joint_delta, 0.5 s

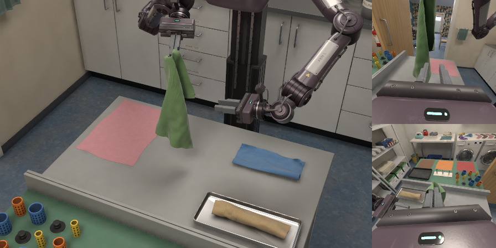R joints 26 18 -28 123 -34 -73 58, 571 -35 1296, 85 24 -47, 28 -96 0, 2. L joints 57 50 -85 71 -19 61 43, 546 120 1120, 4 -99 -14, -100 -4 0, 27. Torso joints 944. Base. Camera 1770 570 2069, -71 -33 -62, -42 91 -1

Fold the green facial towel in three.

R500500500500500500501498 B500500500
